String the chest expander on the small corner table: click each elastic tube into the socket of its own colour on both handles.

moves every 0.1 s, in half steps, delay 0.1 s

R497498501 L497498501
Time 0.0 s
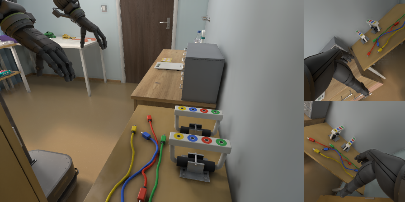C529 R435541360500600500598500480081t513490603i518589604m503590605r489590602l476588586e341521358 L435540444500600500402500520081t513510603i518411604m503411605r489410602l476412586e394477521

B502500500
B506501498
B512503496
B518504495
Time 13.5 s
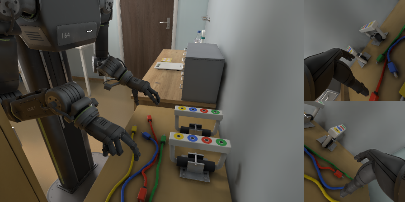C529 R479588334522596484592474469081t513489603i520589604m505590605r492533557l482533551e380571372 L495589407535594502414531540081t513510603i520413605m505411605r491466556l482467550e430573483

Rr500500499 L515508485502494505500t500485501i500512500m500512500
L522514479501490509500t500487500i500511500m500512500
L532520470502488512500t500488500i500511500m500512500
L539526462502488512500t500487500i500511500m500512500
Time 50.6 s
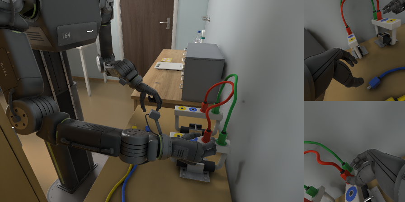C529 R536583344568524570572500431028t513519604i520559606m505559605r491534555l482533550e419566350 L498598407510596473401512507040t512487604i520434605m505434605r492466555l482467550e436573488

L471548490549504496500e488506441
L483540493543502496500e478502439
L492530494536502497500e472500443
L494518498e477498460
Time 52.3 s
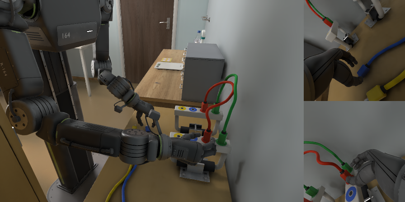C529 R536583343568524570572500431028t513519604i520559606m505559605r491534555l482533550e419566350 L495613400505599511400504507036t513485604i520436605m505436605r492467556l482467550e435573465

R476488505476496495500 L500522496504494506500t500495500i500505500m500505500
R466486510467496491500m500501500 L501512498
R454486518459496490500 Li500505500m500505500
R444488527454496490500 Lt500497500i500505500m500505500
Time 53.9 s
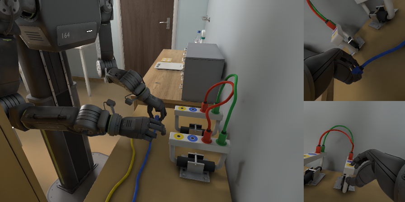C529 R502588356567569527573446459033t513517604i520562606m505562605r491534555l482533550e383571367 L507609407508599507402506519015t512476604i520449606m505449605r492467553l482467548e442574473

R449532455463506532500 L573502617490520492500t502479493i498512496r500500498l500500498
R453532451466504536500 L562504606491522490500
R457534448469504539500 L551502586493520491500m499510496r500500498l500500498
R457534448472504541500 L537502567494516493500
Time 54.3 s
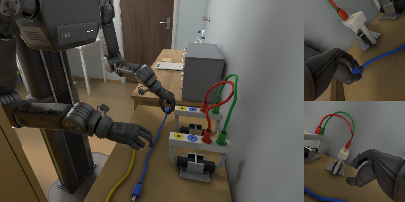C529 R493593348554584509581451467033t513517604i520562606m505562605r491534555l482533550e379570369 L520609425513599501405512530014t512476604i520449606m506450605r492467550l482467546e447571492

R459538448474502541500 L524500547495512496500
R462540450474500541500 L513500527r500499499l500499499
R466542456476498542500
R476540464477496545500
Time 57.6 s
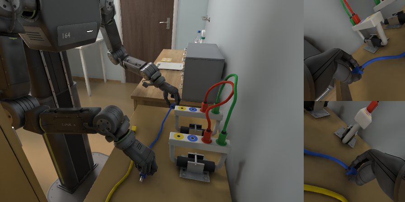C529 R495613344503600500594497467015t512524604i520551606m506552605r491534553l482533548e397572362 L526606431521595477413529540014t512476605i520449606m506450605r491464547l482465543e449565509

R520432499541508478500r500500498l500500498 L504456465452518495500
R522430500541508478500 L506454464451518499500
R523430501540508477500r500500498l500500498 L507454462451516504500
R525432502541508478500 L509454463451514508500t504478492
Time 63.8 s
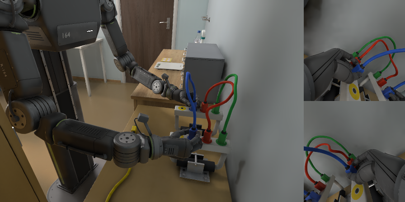C529 R530584351561516578579499439014t516527604i520553606m502553605r492536547l482535543e415568354 L540585396511506401401501489013t515473604i521447606m501447606r491464547l482465543e462570488

hold
hold
R497504503 L494504500
R500496500 L497496501
R500492500 L499492502
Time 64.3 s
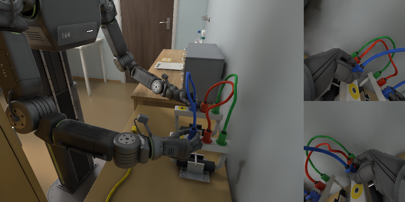C529 R530585351560516578579499439014t517527604i521553606m502553606r492536547l482535543e415568354 L540584396511506401401501489013t515473604i518447606m501447606r491464547l482465543e461570489

R501490498 L499490502
hold
hold
hold
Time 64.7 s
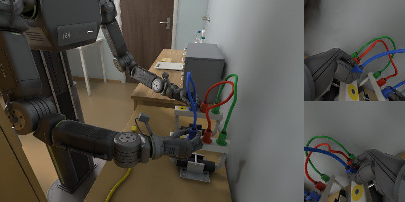C529 R530584351560517579580500440014t516526604i520552606m501552605r492536547l482535543e415568352 L540584396510507401401500490013t513473604i517447606m501447606r491464547l482465543e461570489

Lt506469484i500520492
hold
hold
hold
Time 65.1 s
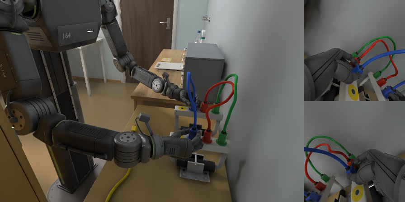C529 R530584351560517579580500440014t515526604i520551606m501552605r492536547l482535543e414568352 L540584396510507401401499490013t513474604i523449606m501448606r491464547l482465543e460570489

hold
R497496501t502530487i497483493m503485493 L496496500t505469487i493517493m503516492
R497500501t500514495i499492497m502494497 L496498500t502485495i497507497m502507497
Rt500499500i501500500m499500500 L497500501t500501500i501500500m499500500
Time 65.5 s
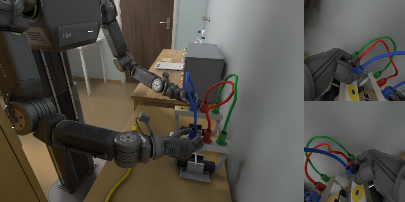C529 R530584351560516579580500440014t515525604i520551606m503552605r492536547l482535543e414568352 L540584396510507401401499490014t513475604i520449606m503448606r491464547l482465543e460570489

R497502501i500501500m498501500 L497502501i503500500m498499500
R496502500t500499500i500502500m499502500 L497502503t500502500i501499500m499499500
R494502500t500499500i500502500m499502500 L496502505t501501500i501498500m499498500
R490500494500506500500t500497500i500504500m499503500 L497500514t501503499i501497499m499497499
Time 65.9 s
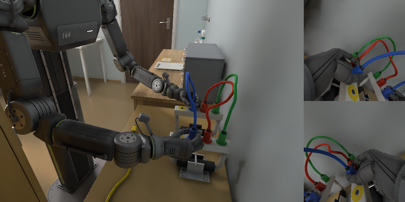C529 R530584351560516579580500439019t515523604i520554606m501554606r492536547l482535543e415568353 L540584396510507401401500490019t513478604i523447606m501446606r491464547l482465543e461570489

R485496485500510500500t499496500i500506500m501506500r500498502l501498502 L495496522t500504500i500492499m501494499r500500503l501502502
R477492477500518500500t498497500m503504500r500499503l500499502 L495492533i498494499m503496499r500501503l501502503
R472490473500520500500i500502499r500498505l500499505 L492490540i497496500m503497500r500502506l500501504
R478492480500518500500m503500500r500500504l500499504 L487488538507500499500t499505500i497495500m503495500r500500503
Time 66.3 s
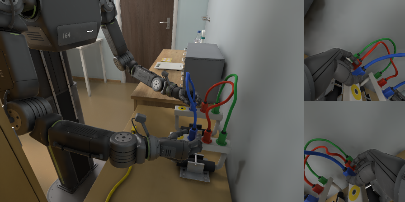C529 R528584348565516575576500435028t514519604i520560606m503559606r492535550l482534545e412569353 L539583399510507401401500490028t513481604i523440605m503441605r491465550l482467545e460570491

Rt499500500r500500502l500500502 L476488533516502498500r500500503l500500502
Rr500500502l500500501 L463486528528504496500
Rl500500501 L450488527539504494500r500500502l500500501
L439494527544504492500l500500501
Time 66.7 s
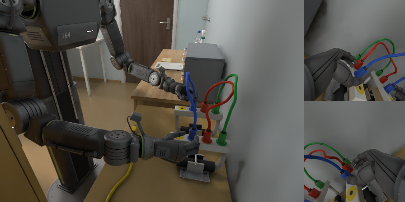C529 R526583346569516571571500430028t513519604i520559605m505559606r492534553l482533548e408569352 L535582404509517402400502491037t512485604i520436605m505436605r491466553l482467548e455570496

Rr500500502l501500502 L434500525546504493500l500500501
Rl501500501 L429506520548504494500r500500501l501500501e433504500
L427512513548506494500e436502498
L427516509548506494500r500501501l501500501e438500492
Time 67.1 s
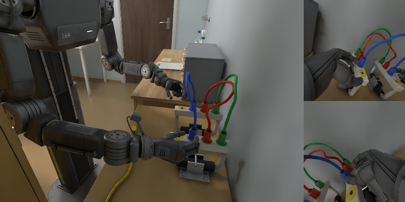C529 R526583346569516570571500430028t513519604i520559605m505559606r492534555l482533550e408569352 L524583408508542409400507495037t512486604i520436605m505436605r491466555l482467549e442571496

R498498499 L429518505548506494500e443500487
L428518503548504494500e455498494
L427520498548504494500e464496498
L426520496546506493500e477496503
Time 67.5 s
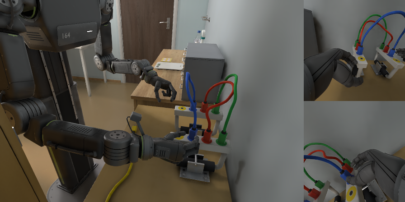C529 R526583346569516570571500430028t513519604i520559605m505559606r492534555l482533550e408569352 L513587409507564424401511500037t512486604i520436605m505436605r491466556l482467550e433571494

R499498502 L426520496546506493500e480496501
L427520494548506494500e490498503
L427522494548504494500e493500497
L428522492548504494500e502502494
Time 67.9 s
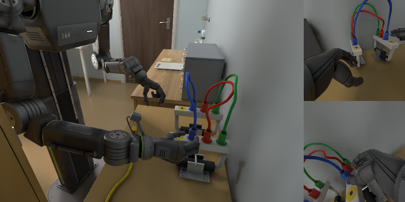C529 R526583346569516570571500430028t513519604i520559605m505559606r492534555l482533550e408569352 L501591408507582443401513506037t512486604i520436605m505436605r491466556l482467550e429570494

L428526492548506494500e499504487
L430528493548506494500e490504477
L430534491548506494500
L435540490548506494500e463502454
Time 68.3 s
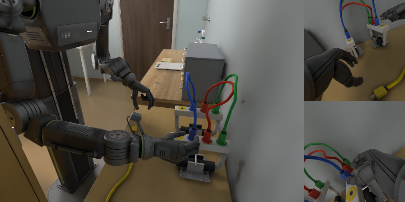C529 R526583346569516570571500430028t513519604i520559605m505559606r492534555l482533550e408569352 L489596408509594467402514513037t512486604i520436605m505436605r491466556l482467550e428571492

L441544491547506496500e462500450
L454544492547506496500e469500448
L466542493545504495500e472500443
L479534493541504495500e471498445
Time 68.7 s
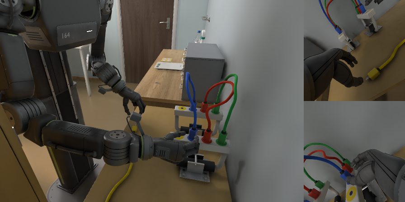C529 R526583345569516570571500430028t513519604i520559605m505559606r492534555l482533550e408569352 L481603407511599493403512519037t512486604i520436605m505436605r491466556l482467550e422571485

L489526495532504496500e478498454
L493516497520502498500
L496508500512502498500
hold
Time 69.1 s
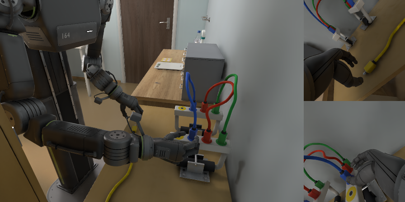C529 R526583345569516570571501430028t513519604i520559605m505559606r492534555l482533550e408569352 L479608406513599510403510523037t512486604i520436605m505436605r491466556l482467550e419571477

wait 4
L501500503
L501502503
hold
hold
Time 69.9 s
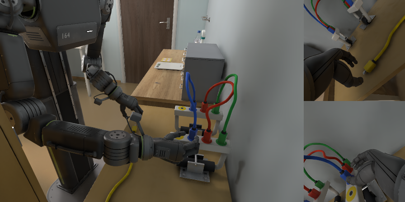C529 R526583345569516570571500430028t513519604i520559605m505559606r492534555l482533550e408569352 L479608407513598511403510523037t512486604i520436605m505436605r491466556l482467550e419571476

R498498504
hold
hold
R493494501492498499500t500497500i500503500m500503500 L500502494499496502500t500498500i500502500m500502500e508502490
R486490503482498497500 L502506484500492504500t501495500e518506477
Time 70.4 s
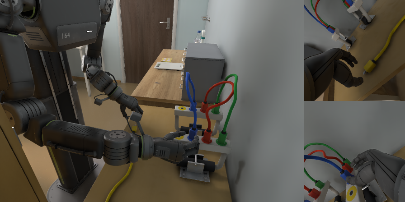C529 R526583346569516570571500430028t513519604i520559605m505559606r492534555l482533550e408569352 L479608407513599511403510523037t512486604i520436605m505436605r491466556l482467550e419571477

R474486506469496496500 L505516472501488509500t500499500e532508465
R462484513461496495500 L507526466503486510500t500495500i499503500m500503500e537508457
R451486523455496494500e443496485 L507536468502486512500t500501500i500501500m501500500e531506456
R446488536452496495500 L506542474500486511500e523502460
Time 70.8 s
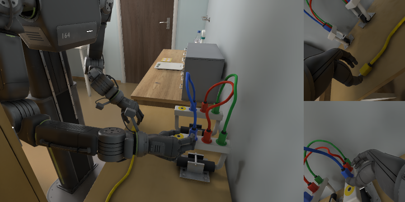C529 R522581346568527568572487432033t513516604i520562605m505562606r492534555l482533550e404569351 L480611402508599513402506517030t513482604i520439605m505439605r491466556l482467550e423572472

R443494548452498495500 L503538486501488509500i500499500
R446500558451500497500 L500530494501490507500t500498500i500502500m500503500
R446508558452502500500 L501516498500494504500t500496500i500504500m500505500
R444514553452502502500 L500508500i500504500
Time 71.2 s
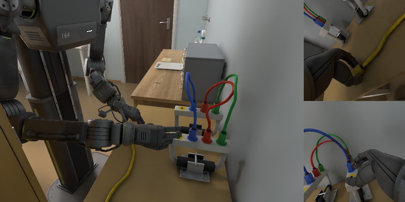C529 R513582353569543559572468439033t513516604i520562605m505562606r492534555l482533550e394569351 L480617399502599514401501510030t513482604i520439605m506440605r491466556l482467550e426572466

R437520537453504504500 L501502498t500496500i500504500m500505500
R433526520453504509500 L499500497i500504500m500505500
R432528502453506513500 Lt500497500i500504500m500505500
R432528492455506516500 L498498499t500497500i500504500m500505500
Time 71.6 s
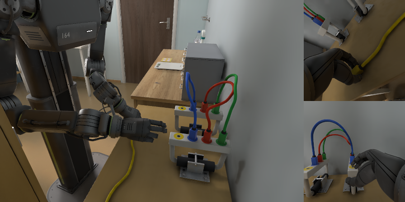C529 R503586358568558544572455448033t513516604i520562605m505562606r492534555l482533550e384570361 L480618399501599514400500510020t513478604i520445605m506446605r491466556l482467550e426572465

R434526482457506521500 L500490504498502499500t500497500i500504500m500505500
R436526476458506524500 L504482510497506497500t500501500i500504500m499500500
R439528470461506527500 L513474525495510496500t500499500i499500500m499502499e515508543
R442528467464506530500e470492525 L526470541493514495500t501490498i499503499m499505498r500500499l500500499e507506557
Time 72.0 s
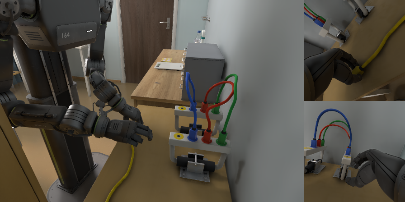C529 R492591354562574525576451457033t513516604i520562605m505562606r492534555l482533550e376569368 L481616399503599513401501511018t513479605i520448605m505448606r491466556l482467550e426572466

R443528466467506534500e475492518 L544468561492516494500t502481495i499506498m500508497r500500497l500500498e503504571
R445526465468506536500e479494513 L561470579490518492500t502478493i499509497m500510496
R445530465469504539500e485496511 L574476593490518492500m500510495r500500497l501500498
R448532463469502539500 L584482601491518490500i498511497m499512495l501500498
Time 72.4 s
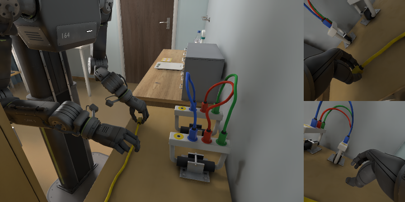C529 R482596347548588508583458463033t513516604i520562605m505562606r492534555l482533550e371568372 L488612409507599508402505520015t513476604i520448605m505449606r492466553l482467548e427573476

R449534466471502540500 L589486604493518491500r500500498
R453538468472500541500 L589490604492518492500i499510496r500500498l500500498
R461538473474498543500 L582494594492518492500
R472538480476496542500 L572496582490518492500t501479492r500500498l500500498
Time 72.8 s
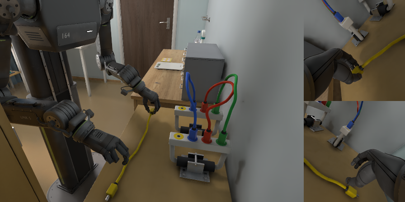C529 R474602341527596493591472469033t513516604i520562605m505562606r492534555l482533550e369568373 L502610425512599502405511530014t513476605i520449605m505450606r492467551l482467546e434571494

R483532489480496537500 L558498565492516492500
R490526494483498530500 L542500550494512493500
R494516498490498520500 L526500530r500499499l500499499
hold
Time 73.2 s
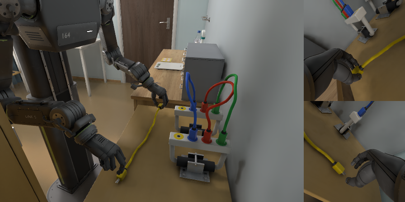C529 R470607339508598482595487473033t513516604i520562605m505562606r492534555l482533550e372569372 L511610436515599497409516537014t513476604i520449605m505450606r492467549l482467544e441566508

R498502499
hold
Li498509497r500499499l500499499
hold
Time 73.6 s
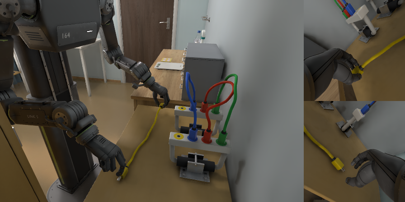C529 R470608339505598480596489473033t513516604i520562605m505562606r492534555l482533550e373569372 L513610437516599496409516538014t513476604i520449605m505450606r492466548l482466543e442565510

hold
hold
R500500500 Lt501479493r499499499
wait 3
R506502507501502503500
R513506516502506505500e519506501
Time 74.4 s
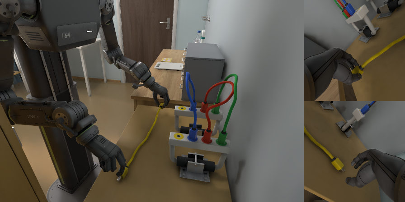C529 R470608338505598480596489473033t513516604i520562605m505562606r492534555l482533550e374569372 L513610437516599496409516538014t513476604i520448605m505450606r491464547l482465543e442565510

R524516527503508508500e530510500
R531526534503510510500e538510498
R532534533503510510500e540510493
R527542528504512510500e537508489
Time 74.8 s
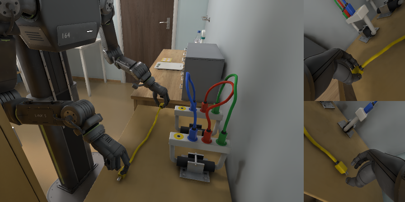C529 R473610342501598482595493470033t513516604i520562605m505562606r492534555l482533550e378571372 L513610437516599496409516538014t513476604i520448605m505450606r491464547l482465543e442565510

R518540520503510508500e528506485
R509532510503508508500t500503500i500498500m500497499e519504484
R502520505t500506500i500496500m500494499e511502489
R501508503i500496500m500495500e507500494
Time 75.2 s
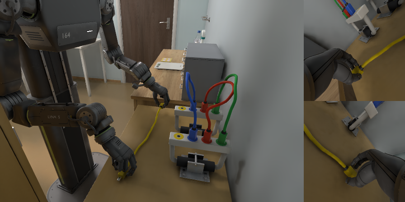C529 R477617346495598483593499464032t513517604i520562605m505561605r492534555l482533550e383572370 L513610437516599496409516538014t513476604i520448605m505450606r491464547l482465543e442565510

Rt500504500i500496500m500496500e503500499
R500500504t500504500i500496500m500496500
Rt500504500i500496500m500495500e500500494
R500498504t500504500i500496500m500496500e499498487 L497498501498502499500
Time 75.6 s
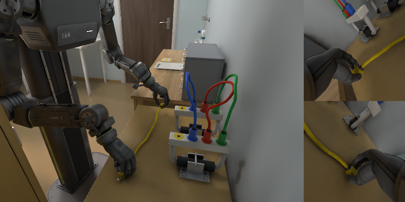C529 R477618346493598484593500463021t513523604i520556605m505555605r492534555l482533550e384572370 L513610437516599496409516538014t513476604i520448605m505450606r491464547l482465543e442565510

R501492503506502496500t500499500i500496500m500501500e496496483 L498494499493504497500
R503486499515502491500t500501500i500499500m500499500 L498490495483506495500
R505476498524504484500t501509497i499498499m500495498r500500499 L500484489471510492500
R508464497532506481500t502518495i499494498m500491497r500500497l500500498e486492466 L500478485463512489500
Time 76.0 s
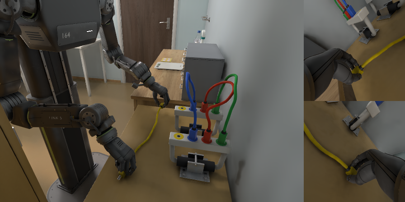C529 R478617347495599487593500463019t513523605i520553605m505554605r492534555l482533550e383571367 L513609436517598493410519539014t513476604i520448605m505450606r491464547l482465543e442565511

R513452499537506478500t502522492i498491497m500490496e490492461 L502470479457514489500
R520440499540506477500l500500498 L504462474454516490500
R524434499540506476500i498490497m499489496r500500498l501500498 L507458468453518494500
R527430498540506476500t501519493m499489495r500500498 L508456464452518495500
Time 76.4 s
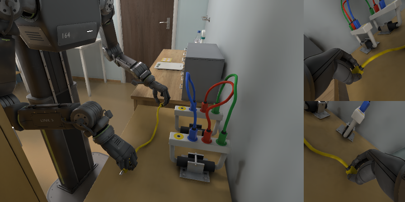C529 R480611347506600506591497459015t513526604i520554605m506553605r492534553l482533548e382570362 L513605432522593470414533540014t513476604i520449605m505450606r491464547l482465543e440562515

R528428501540506476500r500500498l500500498 L509454463451518499500
R530428501540506477500 L512454461451516504500
R532430502540506477500r499500498l500500498 L512454460451514508500
R534432501540506476500 L514456460453512513500
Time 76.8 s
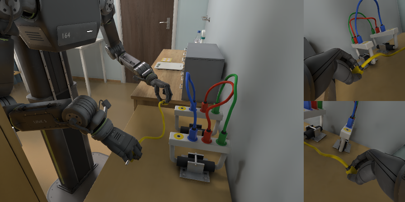C529 R485599348519594527589495455015t513526604i519553605m505552605r492534550l482533546e383570358 L515597425519581445418544537014t513476604i520449605m505450606r491464547l482465543e445560518

R536434502540506476500r500500498l500501498 L514456460454510518500
R538436503540506476500 L515456459456506523500
R543438505540506476500 L516456457457502526500
R548442505540506476500r500501499l500501499 L516458455460498529500
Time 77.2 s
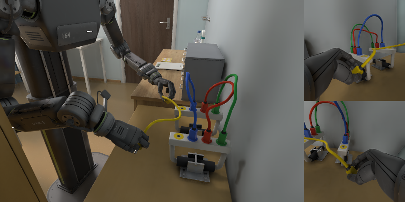C529 R492588349532583547587494451015t513526604i519553605m505552605r492534548l482534544e386570357 L517590418509565425417546530014t513476604i520449605m505450606r491464547l482465543e452559518

R553448507540506476500 L516460455461494532500
R558456507540506476500 L519462454462492534500
R562466508540506476500 L521464455464490535500
R566474508540506476500t500519493r499501499 L524466452466486536500
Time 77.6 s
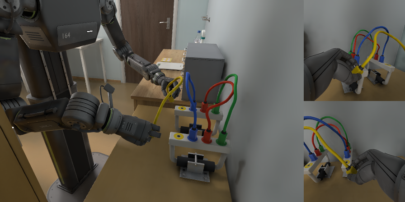C529 R501579350543565563585495447015t513526604i519553605m505552605r492535547l482535543e393571357 L520583410501548412409537519014t513476604i520449605m505450606r491464547l482465543e456562513

R568486508540506477500e552504511 L525472454468484535500
R566496508540508477500e543500500 L527478455468482535500
R556504506540508477500e534496492 L526486463470480535500
R546510504540508477500e525496491 L524494469471478534500
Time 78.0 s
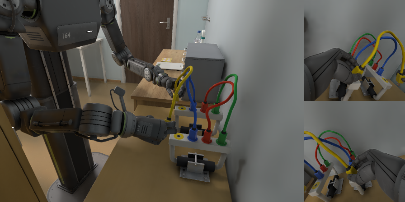C529 R512576352552543574582497443015t512526604i519553605m505553605r491536547l482535543e401572359 L525578402501530405402520506014t513476604i520449605m505450606r491464547l482465543e455567503

R532512502534506480500e519498497 L517500479475480529500
R521510502527506483500e514498497 L512502486480482522500
R513506501517504490500e509500499 L505504493488488514500
Re505500498 Lt500479493m500512494
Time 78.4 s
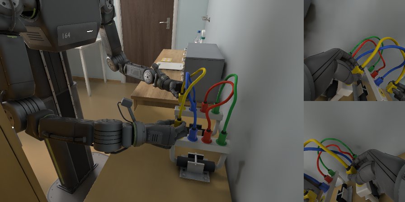C529 R519577353558522578580499440015t512526604i519553605m505553605r491536547l482535543e405571358 L529577398508516402400503493014t513476604i520449605m505450606r491464547l482465543e449571492

L500500500
hold
hold
hold
